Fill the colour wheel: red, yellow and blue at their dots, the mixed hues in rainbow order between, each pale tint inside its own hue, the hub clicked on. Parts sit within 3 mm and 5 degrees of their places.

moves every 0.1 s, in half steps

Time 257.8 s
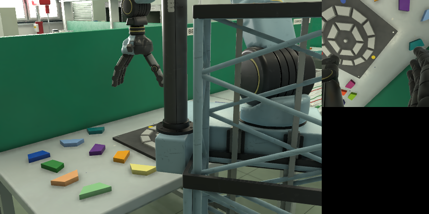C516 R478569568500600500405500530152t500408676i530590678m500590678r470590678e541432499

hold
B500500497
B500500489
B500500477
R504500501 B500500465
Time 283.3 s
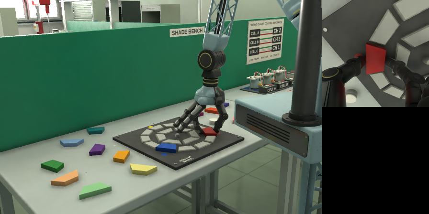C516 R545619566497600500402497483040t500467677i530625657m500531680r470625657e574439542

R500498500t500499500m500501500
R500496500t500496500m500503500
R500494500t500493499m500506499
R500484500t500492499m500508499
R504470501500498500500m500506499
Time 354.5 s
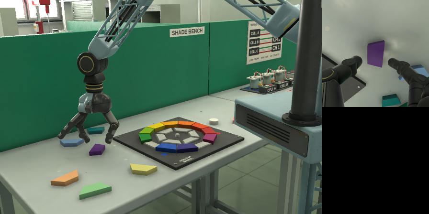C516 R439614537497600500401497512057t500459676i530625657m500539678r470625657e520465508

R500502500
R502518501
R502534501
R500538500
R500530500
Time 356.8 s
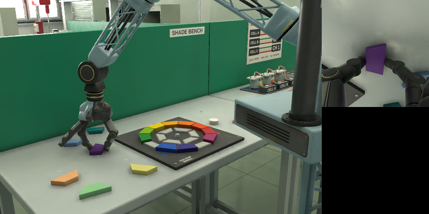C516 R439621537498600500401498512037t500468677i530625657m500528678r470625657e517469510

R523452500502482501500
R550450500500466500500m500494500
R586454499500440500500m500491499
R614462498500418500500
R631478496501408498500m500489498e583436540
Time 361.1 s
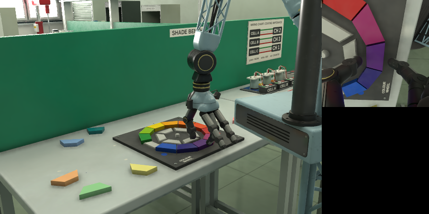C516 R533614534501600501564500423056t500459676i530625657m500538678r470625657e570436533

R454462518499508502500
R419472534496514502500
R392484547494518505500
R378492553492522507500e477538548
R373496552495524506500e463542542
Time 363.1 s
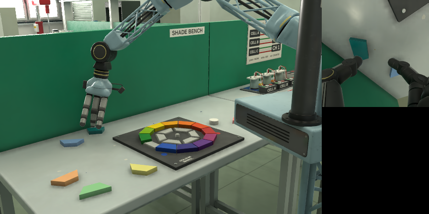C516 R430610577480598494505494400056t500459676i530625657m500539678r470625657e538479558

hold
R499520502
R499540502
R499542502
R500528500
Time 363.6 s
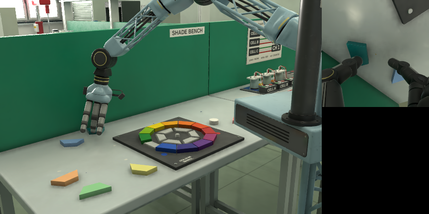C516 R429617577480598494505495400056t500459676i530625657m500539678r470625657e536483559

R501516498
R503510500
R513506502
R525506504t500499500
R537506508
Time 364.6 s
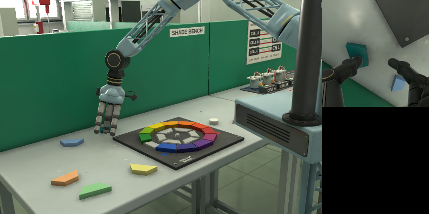C516 R442618579479598495505496400056t500460676i530625657m500539678r470625657e543477562

R519496504
R510488507498500499500
R499484522502494494500
R492486537504488488500t500501500
R488492543504484485500e477528500
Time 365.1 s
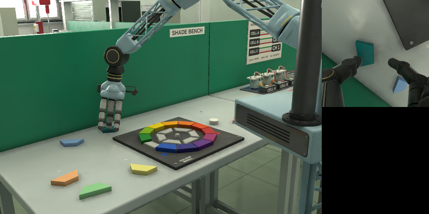C516 R443615584483599495509497400057t500458676i530625657m500539678r470625657e544478563

R490494540502486487500
R495494524503492492500
hold
R500498500
hold
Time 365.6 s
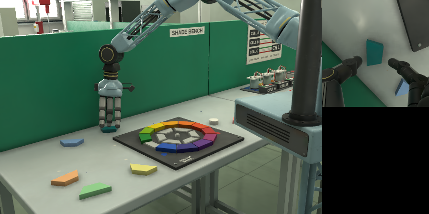C516 R442615589490599496516498401057t500459676i530625657m500539678r470625657e541481563

R500502500
R497518500
R496536502
R496540502
R500532500
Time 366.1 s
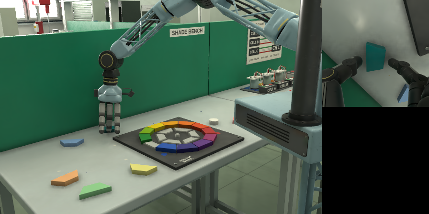C516 R441621590490599496516497401057t500459676i530625657m500539678r470625657e539485564

R500514500
hold
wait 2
Rm500491500
Rt500512500m500492501
Rt500513499m500492500
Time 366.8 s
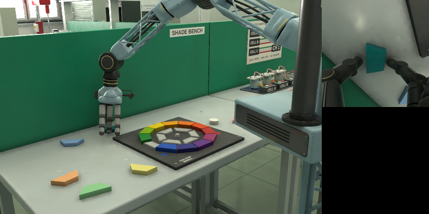C516 R441622590490599496516498401052t500460676i530625657m500535678r470625657e539486564

Rm500491500
hold
R501502498t500505500m500491499
Rm500489498
Rm500488497
Rm500487496
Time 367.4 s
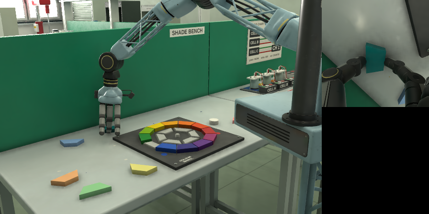C516 R441622590490599497516498401037t500468676i530625657m500529679r470625657e539486564

hold
hold
R500486500m500487496
R501468498498502499500
R508454493500518500500m500495499
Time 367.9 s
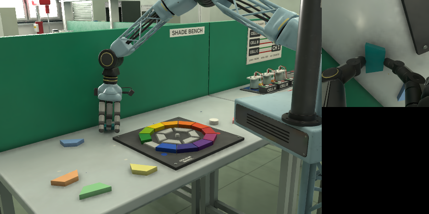C516 R442618589490599496514498401037t500467677i530625657m500528678r470625657e539484563

R516450485500538500500m500493499
R524456471499560502500m500490498
R532464464499576502500
R535476464498582499500m500487497
R533488462498584499500
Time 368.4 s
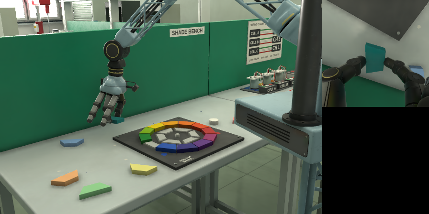C516 R449609581489599503452497412037t500468677i530625657m500528679r470625657e541467550

R535498464501586498500
R535500464501586498500
R534498461500586500500
R536500462500588500500e472474414
R534500461501590498500e470480410
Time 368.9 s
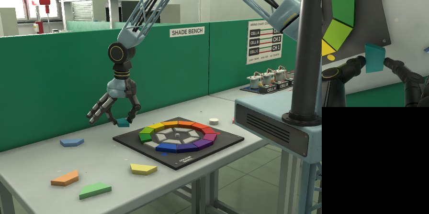C516 R458609573493599510406497467037t500467677i530625657m500528679r470625657e535457529

R534500458500592497500e469486414
R536500459500592497500e473490420
R537500458501594498500
R538500456501598498500
R540500457500600497500
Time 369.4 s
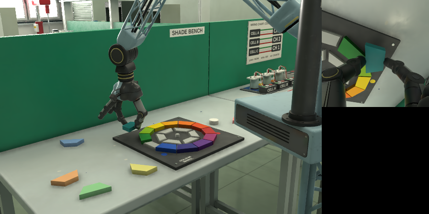C516 R468609561504599511420497561037t500467677i530625657m500528679r470625657e529454508

R540502457500602497500
R541502456500604497500
R541502456500604497500
R542502457500604497500
R541506458498604499500e492502454
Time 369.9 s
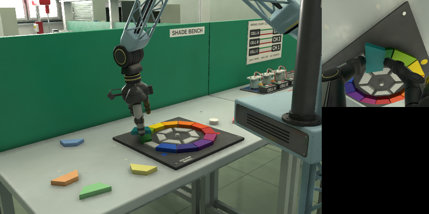C516 R480609549512599502506497600037t500467677i530625657m500528679r470625657e526454493

R541510458498602499500
R540514460498598499500
R535516466498586499500
R526516475498562499500
R516512485500538497500
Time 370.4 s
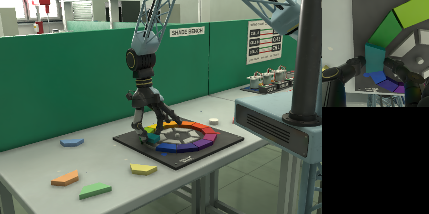C516 R488613540510599492573498568037t500467677i530625657m500528679r470625657e525455486

R508506493501518498500
R502502497500504500500
hold
hold
R502502497500498503500
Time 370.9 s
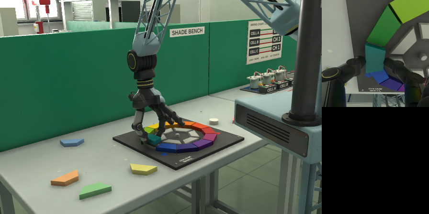C516 R489614539510599492576498565037t500467677i530625657m500528679r470625657e524455485

R504508495502498507500
R504514498
R503518500
R500518500
R500514500
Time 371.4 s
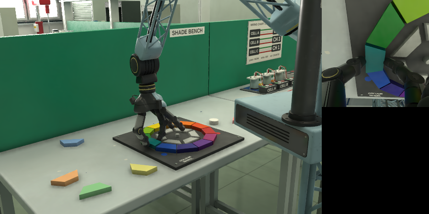C516 R489617539508599493576499565037t500467677i530625657m500528679r470625657e524456486

hold
hold
hold
Rt500503499m500498499
Rt500500499m500499500
Rt500499500m500501500
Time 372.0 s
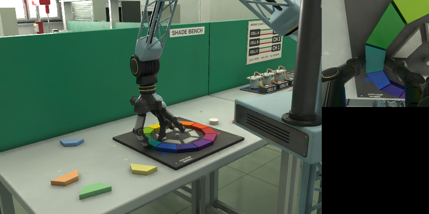C516 R489618539507599493576499565039t500467677i530625657m500529679r470625657e524456487

hold
R500498500t500499500m500500499
Rt500498500m500501500
R500496500t500495500m500505500
R500494500t500493499m500508499
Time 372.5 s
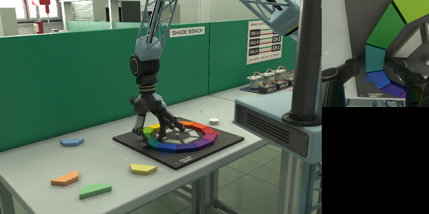C516 R489618539507599493576499565043t500464677i530625657m500531679r470625657e524456487

R500482500t500493499m500509499
R501470496t500496499m500505499
R498462479502494501500t500499500
R494462458503484502500
R487472428503472502500t500501500
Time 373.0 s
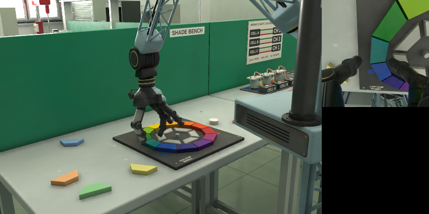C516 R488610534506600494572499569057t500459676i530625657m500539678r470625657e529450482

R483488402505464504500e524480435
R479502389506460505500
R479510384506458505500
R480516390504460505500
R482520401504464505500
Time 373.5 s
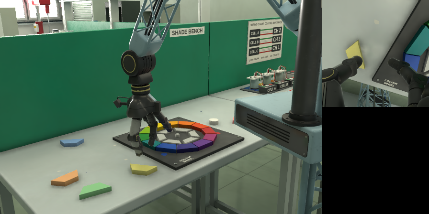C516 R483611506503600501543498590056t500459676i530625657m500539678r470625657e534446466

R488520423502472504500
R491518448500482503500
R495510476500492503500
hold
hold
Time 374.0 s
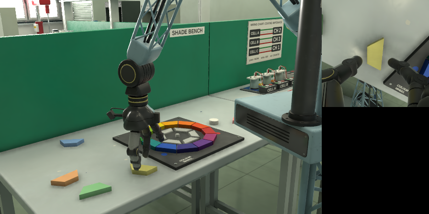C516 R481614494501600503529497596056t500459676i530625657m500539678r470625657e535447460

hold
R500518500
R501534498
R500538500
R502530501
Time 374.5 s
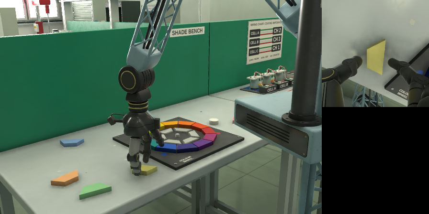C516 R481620494501600503529497596056t500459676i530625657m500539678r470625657e531451462

R503516500
hold
hold
Rm500491500
Rt500511499m500492500
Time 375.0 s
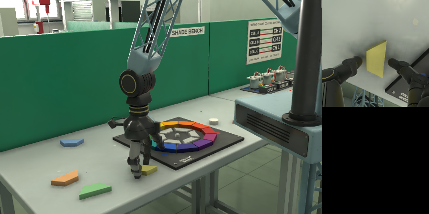C516 R481622494500600503529497596055t500459676i530625657m500537678r470625657e530452463

Rt500514499m500492500
Rm500492500
hold
Rt500506500m500491500
Rm500490499
Rt500505499m500489498
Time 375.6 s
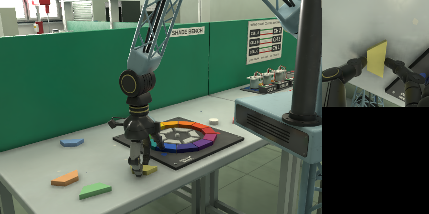C516 R481622494500600503529497596036t500470676i530625657m500529679r470625657e530452462

Rm500487497
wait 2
R500484500
R500466503500498500500
R506454522500492500500
R514452548500482500500
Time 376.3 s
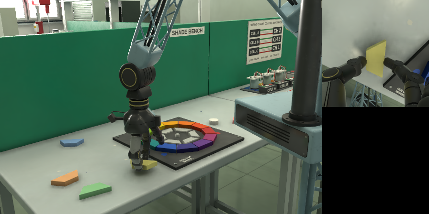C516 R481617494500600503528497596035t500469676i530625657m500528680r470625657e534448463

R523456582498470499500
R531464608498462499500
R533480615500458500500
R533492610500460500500
R530498603500462500500e506498575
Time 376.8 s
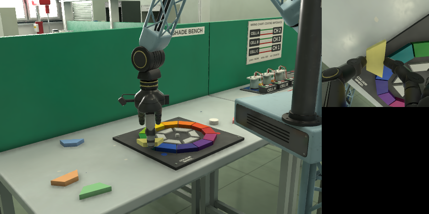C516 R488609519500600502497498600035t500469676i530625657m500528680r470625657e540441484

R529500604500464500500e506502572
R531502606500464500500e508504579
R531504608500464500500e512506584
R531506606500462500500e513508585
R532508604500462500500e515512586
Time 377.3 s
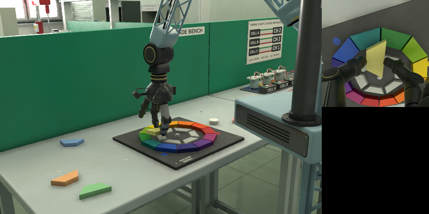C516 R497610550499600501459499591035t500469676i530625657m500528680r470625657e542442506

R529512604500462500500e515514586
R526514595500466500500e514518578
R520514570500476500500e511516558
R513510542500486500500e508512536
R506504519502494501500e504504515
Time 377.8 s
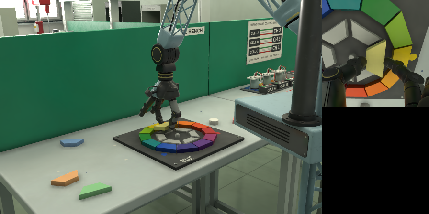C516 R503613571499600500436499577035t500469676i530625657m500528680r470625657e545446524

Re499500502
hold
R501500498500500500500
hold
hold
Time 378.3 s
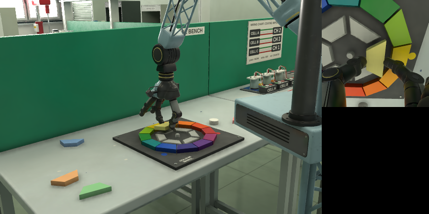C516 R503613572499600501435499576035t500469676i530625657m500528680r470625657e545446524

R502506501502500501500
R502512504
R502518504500500503500
R499518502
R500516500
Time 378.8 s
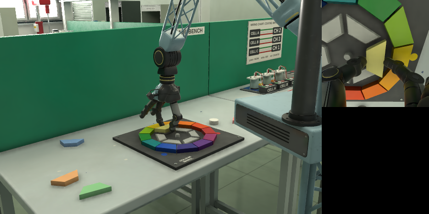C516 R503616573498600501435498576035t500469676i530625657m500528680r470625657e544448527

R500510500
hold
hold
hold
Rt500488500m500505500
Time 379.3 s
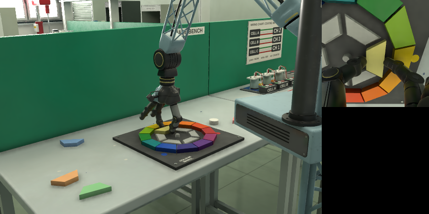C516 R503618572497600501435497576035t500469676i530625657m500527680r470625657e544449527

Rt500486500m500508500
Rt500486500
R500500500m500509500
Rt500499500m500510501
Rt500503500m500510502
Rm500508502
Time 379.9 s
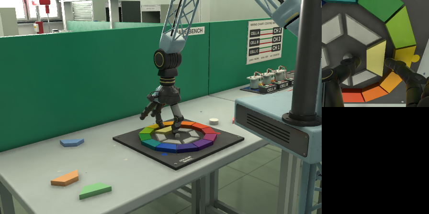C516 R503618572497600501435497576053t500455676i530625657m500531679r470625657e544449527

Rt500503500m500506502
Rm500504502
Rm500503502
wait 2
R499484502t500505500m500504498
R496468499t500502499m500508497
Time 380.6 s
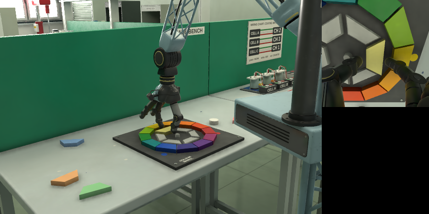C516 R503617572497600501435497576050t500459676i530625657m500532680r470625657e545448527

R478458493498504499500t500500499m500508497
R456460485498508499500m500505499
R421474475500512497500
R392486467500516497500m500500501
R376496462498518499500e433538452
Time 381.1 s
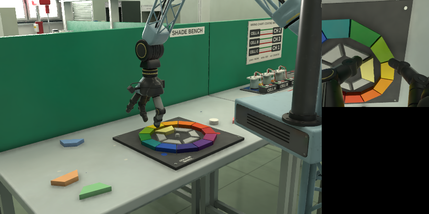C516 R484608566499600501444499583057t500459676i530625657m500539678r470625657e540448517

R373500462498518499500
R373500462498520499500
R373500462498520499500
R372500461499520502500
R373500462499518502500
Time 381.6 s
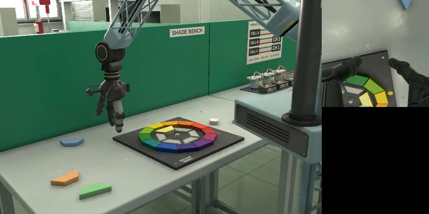C516 R450608556500600499460501592056t500459676i530625657m500539678r470625657e522461507

R374502461499518502500
R376504462499520502500
R380506463499518502500e445576476
R391506468497516500500e450578480
R418506476499512502500e463562490
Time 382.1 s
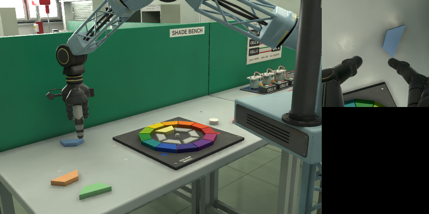C516 R418609546501600497476503597056t500459676i530625657m500539678r470625657e507481500

R448506486499508502500
R478502493500504503500
hold
R500498500
hold
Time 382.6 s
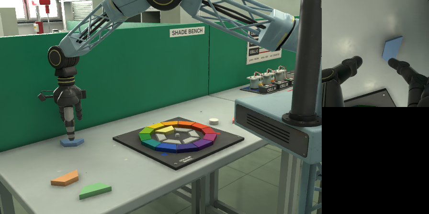C516 R414610545500600498478502598056t500459676i530625657m500539678r470625657e505486499

R499502502500504500500
R489508494500528500500
R480516490500550500500
R483524492500538500500
R496528502500516500500
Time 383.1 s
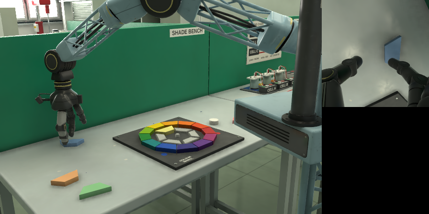C516 R410614543500600498504502600056t500459676i530625657m500539678r470625657e502491497

R502526504
R502524501
R500516497
R502508497
R508504489
